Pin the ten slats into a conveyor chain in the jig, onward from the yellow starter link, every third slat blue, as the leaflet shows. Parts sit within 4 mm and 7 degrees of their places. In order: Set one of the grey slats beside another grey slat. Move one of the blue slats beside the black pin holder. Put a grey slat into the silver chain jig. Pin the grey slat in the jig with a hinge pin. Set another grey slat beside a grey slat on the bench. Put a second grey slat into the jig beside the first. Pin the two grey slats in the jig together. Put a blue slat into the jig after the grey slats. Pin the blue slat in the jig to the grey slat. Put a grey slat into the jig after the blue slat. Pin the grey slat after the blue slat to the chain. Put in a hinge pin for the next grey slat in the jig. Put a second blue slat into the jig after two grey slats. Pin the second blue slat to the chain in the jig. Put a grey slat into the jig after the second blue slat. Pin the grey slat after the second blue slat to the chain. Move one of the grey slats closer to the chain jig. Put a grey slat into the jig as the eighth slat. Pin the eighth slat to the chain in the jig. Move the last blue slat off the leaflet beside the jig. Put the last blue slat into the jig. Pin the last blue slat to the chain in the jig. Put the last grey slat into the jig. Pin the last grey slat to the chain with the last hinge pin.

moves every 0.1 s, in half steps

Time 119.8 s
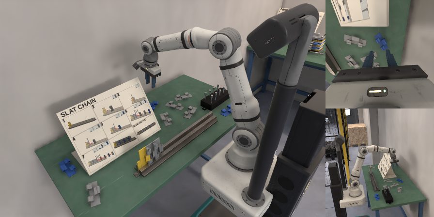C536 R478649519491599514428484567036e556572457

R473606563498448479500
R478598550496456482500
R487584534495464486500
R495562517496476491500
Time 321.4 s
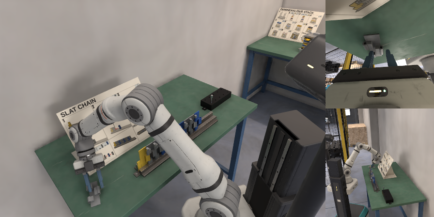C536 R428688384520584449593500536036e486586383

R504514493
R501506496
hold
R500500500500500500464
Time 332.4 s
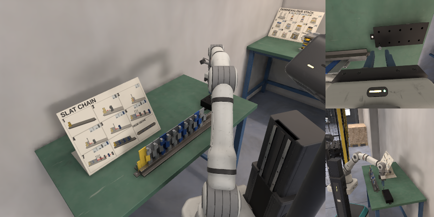C536 R564664519500600500573500568030e552594427

R502536501
R500532500
R500526500
R500518500
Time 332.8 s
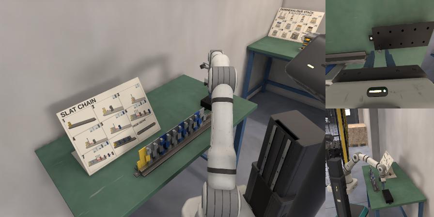C536 R564671519500600500573500568030e552595429

R500510500
hold
hold
R500498500500500500470
hold
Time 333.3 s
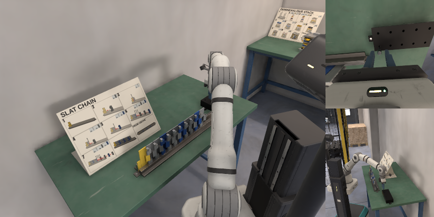C536 R564672519500600500573500568030e552596429

hold
hold
hold
hold
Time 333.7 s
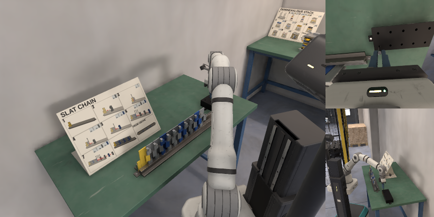C536 R564672519500600500573500568011e552596429

hold
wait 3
R500480500
R498460499
R498446499
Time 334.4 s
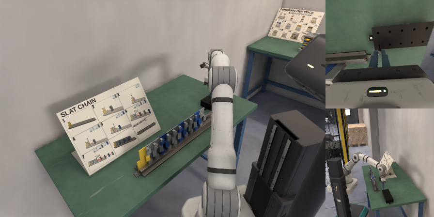C536 R564668519500600500573500568011e552595428

R500440500
R501430498
R497418495
R492400485
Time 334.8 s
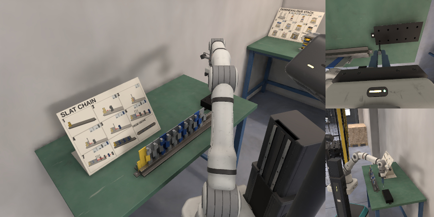C536 R564653519500600500573500568011e552593427

R486390469
R475402439
R465424414
R455454397
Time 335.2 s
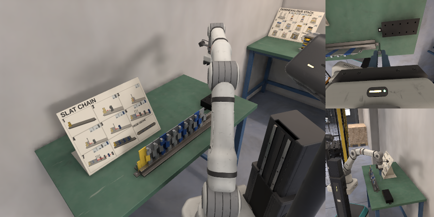C536 R559633507500600500573500568011e549583415

R452478387
R449494383
R451500383
R455510397
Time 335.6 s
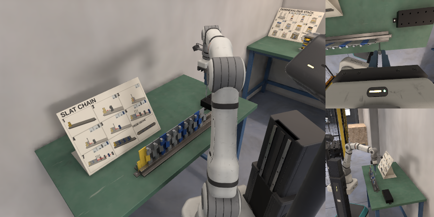C536 R549631482500600501573500568011e544570390

R464520418
R473530453
R481532485
R487526503
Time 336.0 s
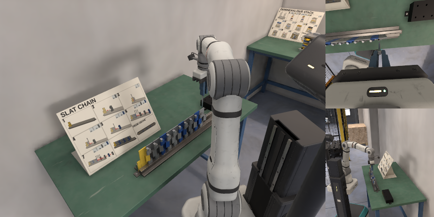C536 R543637471500600500573500568011e542567379

R493516504
R498508501
hold
hold
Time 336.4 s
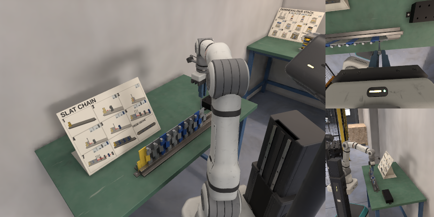C536 R542639471500600500573500568011e542567380

hold
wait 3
R500518500
R499534498
R499536498
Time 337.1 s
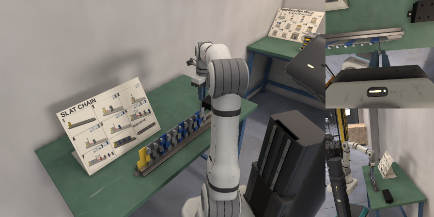C536 R542643471500600500573500568011e542567380

R501526498
R500522500
R500524500
R500528500501500498500
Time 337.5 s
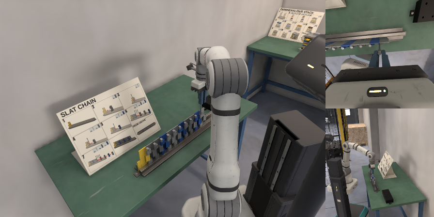C536 R542648471500600500573500568011e542567381

R500534500
R500542500
R500546500
R502546501
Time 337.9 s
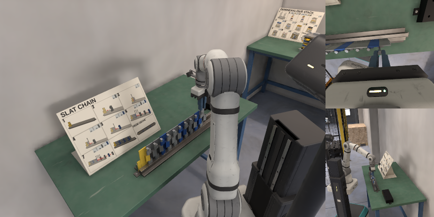C536 R542657471501600500573500568011e542568384

R500542500
R500534500
R500524500
R500516500
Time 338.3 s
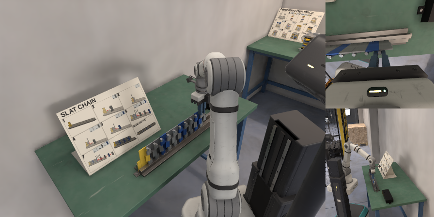C536 R542665471501600500573500568011e542569386

R500508500
R500504500
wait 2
R502502501500500500512
R502500501
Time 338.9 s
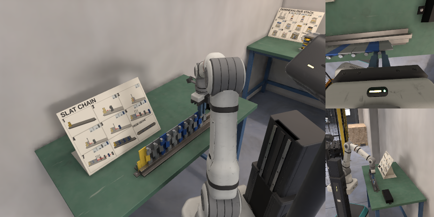C536 R542665471500600500573500568013e542569386

hold
hold
hold
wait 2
R500480500
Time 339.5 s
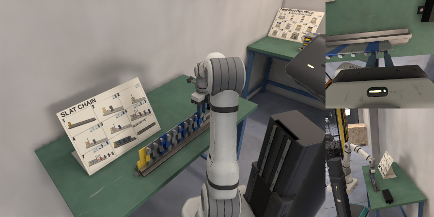C536 R542665471500600500573500568023e542569386

R500460500
R501440496
R506428491500500500527
R514418485
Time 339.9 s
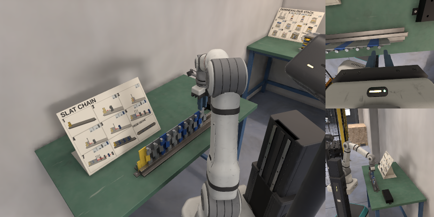C536 R543654471500600500573499568023e542567382

R520420479
R518436478
R513454483
R509472490
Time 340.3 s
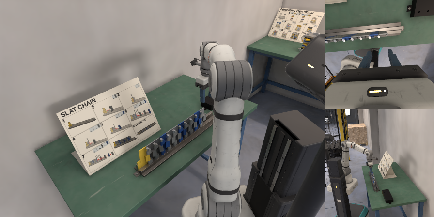C536 R546641467500600501573499568049e543566375

R505484495
hold
R500498500
hold
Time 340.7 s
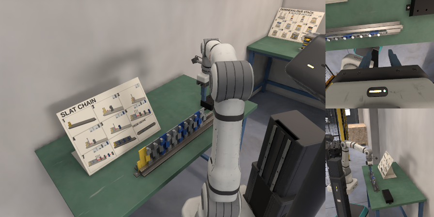C536 R547638466500600500573499568050e543566374

hold
hold
hold
hold
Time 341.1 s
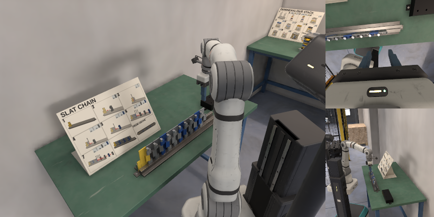C536 R547638466500600500573499568050e543566374

hold
hold
hold
hold
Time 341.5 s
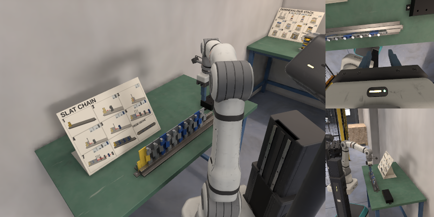C536 R547638466500600500573499568050e543566374

done
